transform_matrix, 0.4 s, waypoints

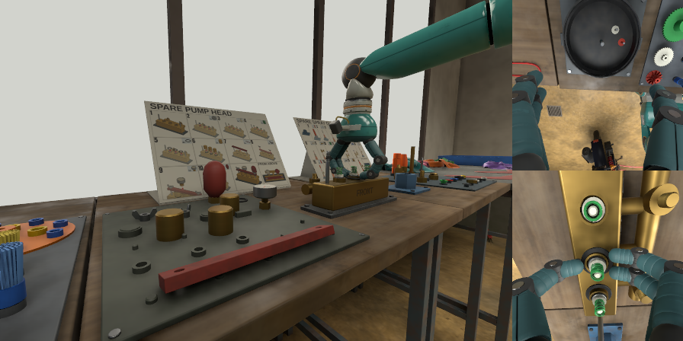R 457 -533 57, 1 0 -100, 100 0 1, 28, tips 0 -25 130, 12 20 131, -12 20 131. L 400 484 192, 0 0 -100, 0 -100 0, 126, tips 0 75 145, 12 -74 147, -12 -74 147. Base. Head -34 6. Camera 162 -52 128, 82 -56 -10, -57 -82 0
right matrix: -0.001 1.000 0.010 0.457 1.000 0.001 0.000 -0.533 0.000 0.010 -1.000 0.057; gripper: 0.028; thumb: 0.000 -0.025 0.130; index: 0.012 0.020 0.131; middle: -0.012 0.020 0.131
left matrix: 1.000 0.000 -0.001 0.400 0.000 -1.000 0.001 0.484 -0.001 -0.001 -1.000 0.192; gripper: 0.126; thumb: 0.000 0.075 0.145; index: 0.012 -0.074 0.147; middle: -0.012 -0.074 0.147
base: 0.000 0.000 0.000
head: -0.601 0.101

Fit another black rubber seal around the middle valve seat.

right matrix: -0.001 1.000 0.010 0.457 1.000 0.001 0.000 -0.533 0.000 0.010 -1.000 0.056; gripper: 0.027; thumb: 0.000 -0.026 0.130; index: 0.012 0.019 0.131
